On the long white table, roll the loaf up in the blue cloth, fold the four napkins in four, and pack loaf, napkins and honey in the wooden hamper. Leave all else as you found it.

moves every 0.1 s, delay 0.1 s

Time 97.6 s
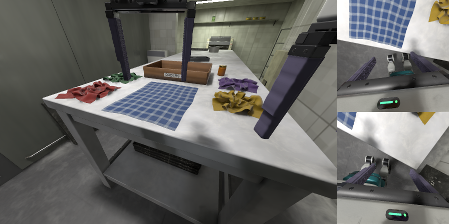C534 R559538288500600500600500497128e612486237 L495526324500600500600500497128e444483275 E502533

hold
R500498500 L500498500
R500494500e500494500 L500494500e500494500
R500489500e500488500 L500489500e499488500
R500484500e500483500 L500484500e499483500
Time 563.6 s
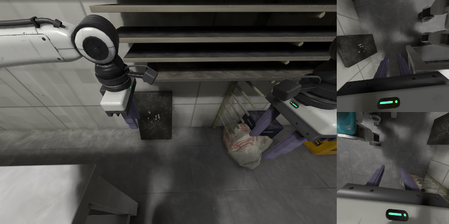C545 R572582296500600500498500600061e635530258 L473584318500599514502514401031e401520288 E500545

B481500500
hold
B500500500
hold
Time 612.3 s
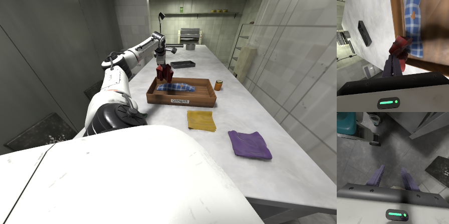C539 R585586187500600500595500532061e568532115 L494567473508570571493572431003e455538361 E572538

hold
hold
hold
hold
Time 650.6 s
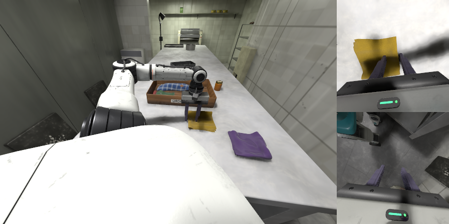C539 R585586187500600500595500532061e569533115 L535615376501600500400501507048e461542363 E572538

hold
L500506500500500501495
L501505500
L501505500499500502490
L501505500
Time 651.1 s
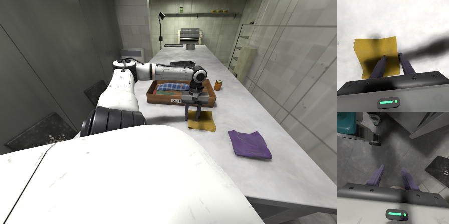C539 R585586187500600500595500532061e569533115 L536615376501600500400501507043e461541363 E572538

L500506500500500501493
L501506500
L500506500500500501496
L501506500
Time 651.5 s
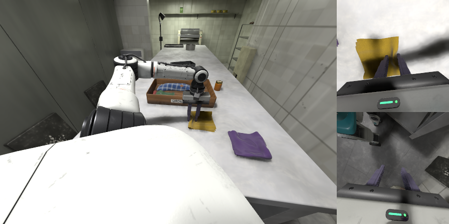C539 R585586187500600500595500532061e569533115 L537615376501600500400501507031e463538363 E572538

L501506500500500502493
L502506500
L501507500500500501495
L502506500
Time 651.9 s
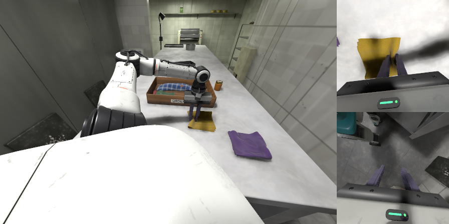C539 R585586187500600500595500532061e569533115 L538615375500600501400500507020e465535363 E572538

L501506500
hold
hold
hold
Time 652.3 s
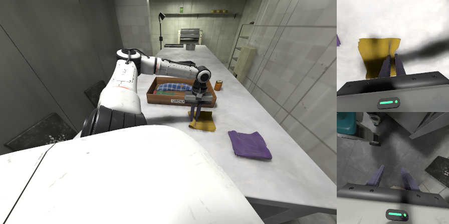C539 R585586187500600500595500532061e569533115 L539615375500600501400500507015e466533363 E572538

L500506500499499501497
L501505500
L502504500
L502504500500500500497
L502504500
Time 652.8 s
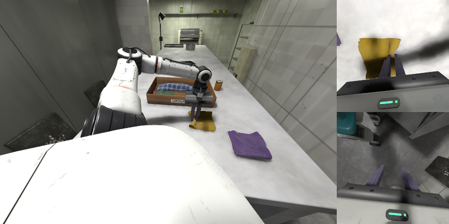C539 R585586187500600500595500532061e569533115 L540615375500600500400500506014e467532363 E572538

L503504500
L503503500
hold
hold
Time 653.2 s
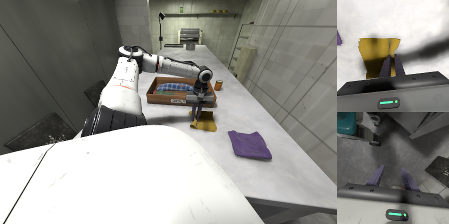C539 R585586187500600500595500532061e569533115 L541615375500600500400500507013e468531363 E572538

hold
L499504500
hold
hold
L499491500
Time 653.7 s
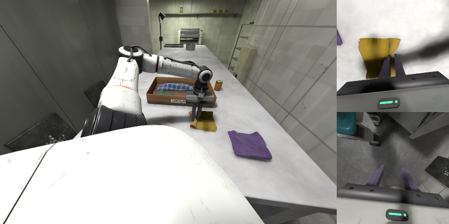C539 R585586187500600500595500532061e569533115 L541615375500600500400500507013e468531363 E572538

L499480499
L499474499
L498474499500500501500
L498474500500499501500
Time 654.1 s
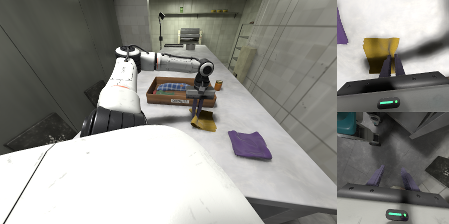C539 R585586187500600500595500532061e568533115 L540606375500600500400500506013e466531363 E572538

L498473502501497500500
L498473502502495500500
L498474501502495500500
L498474502502496500500
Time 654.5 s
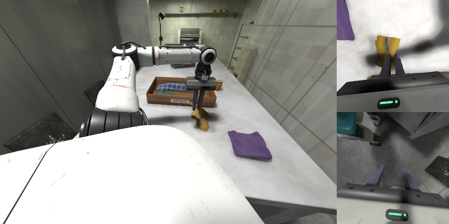C539 R585586187500600500595500532061e569533115 L539594375500600502400500501013e465529362 E572538

L497474502502496500500
L497474503502495500500
L498475504502494500500
L498479507503491499500
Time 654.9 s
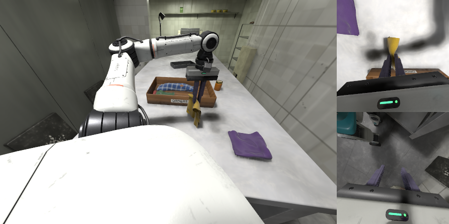C539 R585586187500600500595500532061e569533115 L538583377500600505400501494013e464526361 E572538

L498482510504489498500
L498483512504488497500
L498482513505487497500
L498483513505487498500
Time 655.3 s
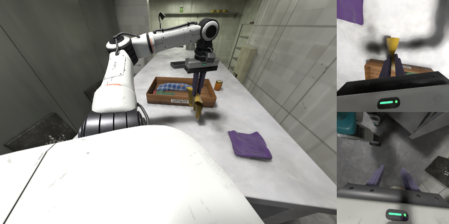C539 R585586187500600500595500532061e568533115 L537574381503599511403505477013e464524361 E572538

L498483512505488498500
L497482512505488498500
L497482512505488498500
L498483512505488497500
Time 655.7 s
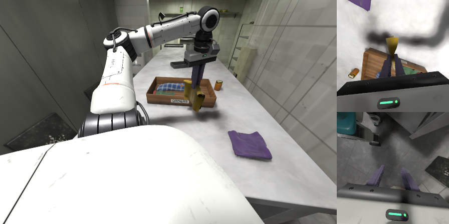C539 R585586187500600500595500532061e568533115 L536566386503598519409510460013e463521360 E572538

L498483512505488497500
L497485514505488497500e501497499
L498488517505488496500
L499494521504488496500
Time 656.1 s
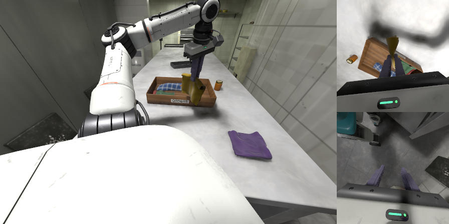C539 R585586187500600500595500532061e568533115 L535559392503596527419518445013e463518359 E572538

L500496524504489495500
L500498526505489495500
L500498526505489494500
L500498525505488494500
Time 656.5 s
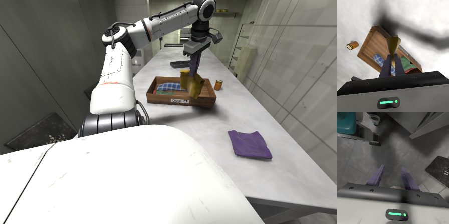C539 R585586187500600500595500532061e568533115 L535558403505594534431528433013e463518359 E572538

L500497525505488494500
L500497526505489494500
L500497525505489494500
L499498525505489495500
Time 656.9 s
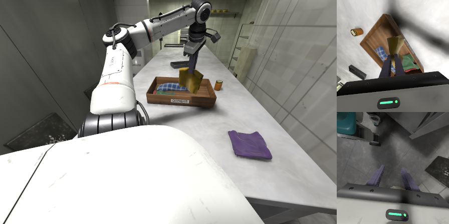C539 R585586187500600500595500532061e568533115 L535556414507591541447539424013e464519359 E572538

L499498526505489495500
L500497526505489494500
L500497525505489494500
L500498525505490495500
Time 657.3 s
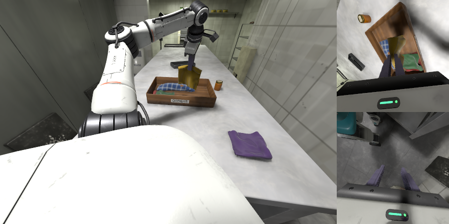C539 R585586187500600500595500532061e568533115 L534556426507587549464548420012e465518359 E572538

L501501526504492496500
L502504526504495496500
L502505526504497497500
L502506527504497497500
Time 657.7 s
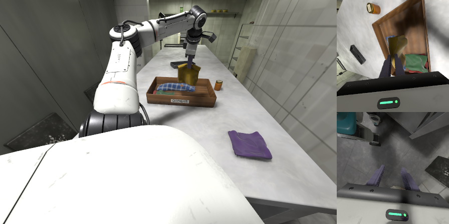C539 R585586187500600500595500532061e568533115 L534557437506584554476554419012e469516359 E572538

L503506527504498497500
L502506526504498497500
L502506526504497497500
L503506527504497497500
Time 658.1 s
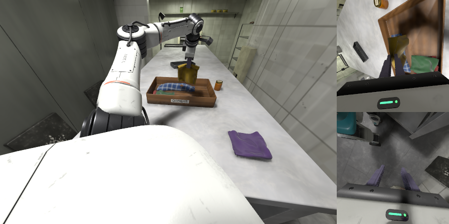C539 R585586187500600500595500532061e568533115 L535559449507580559482559421012e474517360 E572538

L503506527505497498500
L502506526505498498500
L502505524504498497500
L501503515
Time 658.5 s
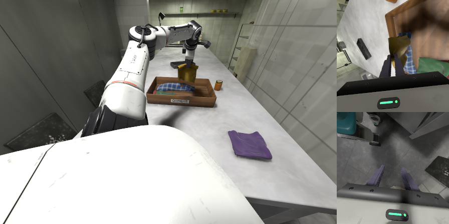C539 R585586187500600500595500532061e568533115 L536562460507576564487564425012e481518360 E572538

L501501505501500499497
L501499501501500500500
hold
hold
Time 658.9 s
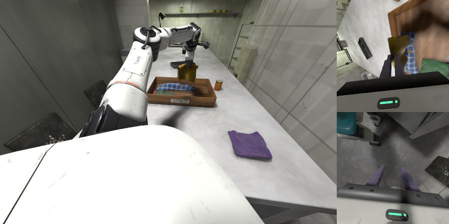C539 R585586187500600500595500532061e569533115 L537563463508575565489566425011e484519361 E572538

hold
L499500500500500500497
hold
hold
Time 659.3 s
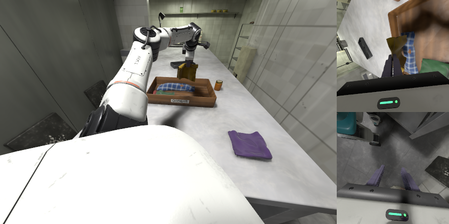C539 R585586187500600500595500532061e568533115 L536563463508575565489566426004e484519361 E572538

hold
hold
L501503511501499499507
L502505521503498498500
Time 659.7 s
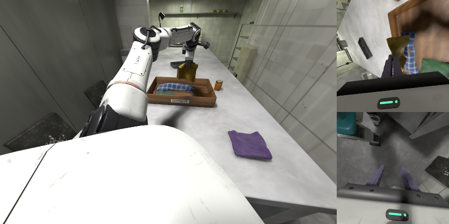C539 R585586187500600500595500532061e569533115 L536563464508575565489566426004e484519361 E572538

L502504516502498498500
hold
hold
hold
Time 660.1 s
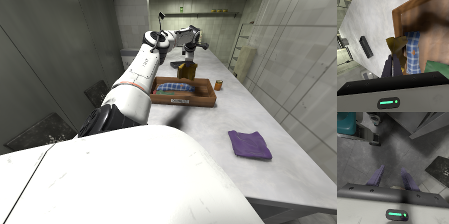C539 R585586187500600500595500532061e568533115 L537564469508574567492568427004e491521361 E572538

hold
hold
hold
hold
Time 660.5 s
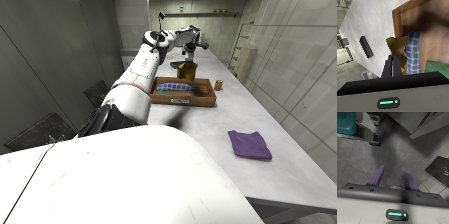C539 R585586187500600500595500532061e568533115 L537564469508574567492568427004e491521361 E572538

hold
hold
hold
hold
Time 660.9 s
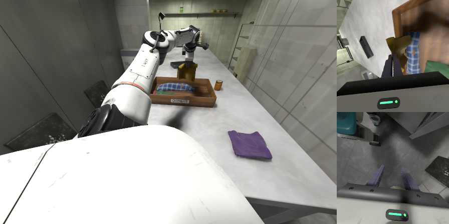C539 R585586187500600500595500532061e568533115 L537564469508574567492568427004e491521361 E572538

hold
hold
hold
hold
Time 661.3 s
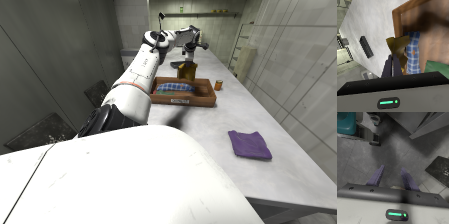C539 R585586187500600500595500532061e568533115 L537564469508574567492568427004e491521361 E572538

hold
hold
hold
hold
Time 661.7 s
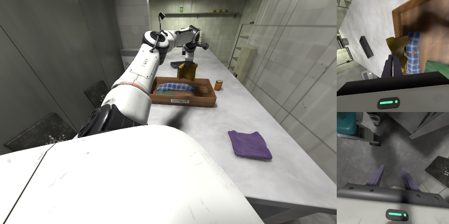C539 R585586187500600500595500532061e568533115 L537564469508574567492568427004e491521361 E572538

hold
hold
L500507501
L500514501
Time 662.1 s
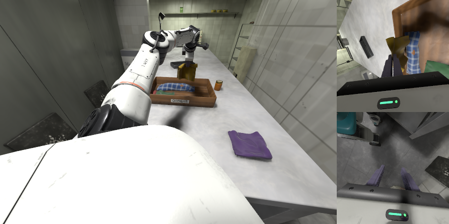C539 R585586187500600500595500532061e568533115 L537564469508574567492568427004e491521361 E572538

L500517501501500500500
L500516501
L500516501
L500516500
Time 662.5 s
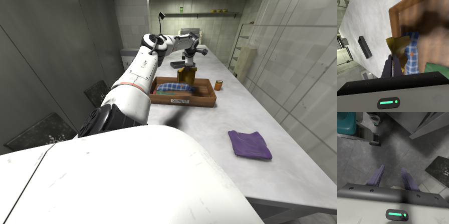C539 R585586187500600500595500532061e569533115 L537571469508573568492568427004e489523362 E572538

L500514496498500500500
L499513491497500501500
L499512488496500501500
L498511488496500500500
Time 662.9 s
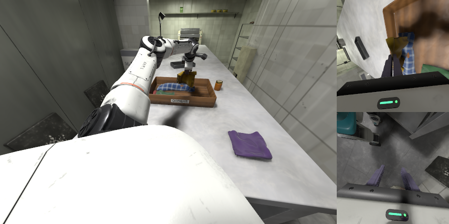C539 R585586187500600500595500532061e568533115 L537578467507575566491566425004e488525362 E572538

L498512487495500500500
L498513487495500501500
L498511487495500501500
L498511487494500501500
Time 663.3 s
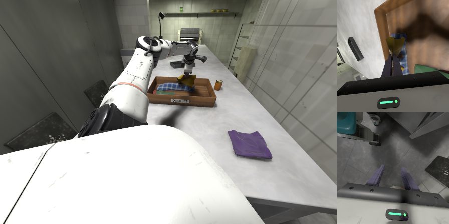C539 R585586187500600500595500532061e568533115 L536583461507579560491561421004e484525362 E572538

L498511486494500501500
L498511486494500501500
L498510486494500500500
L499510485494500500500
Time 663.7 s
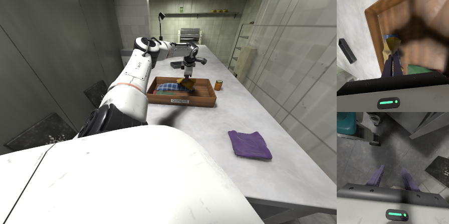C539 R585586187500600500595500532061e568533115 L535588455506584553490554416004e482525363 E572538

L498511485494500501500
L498511486494500501500
L498510486494500501500
L498510485494500501500
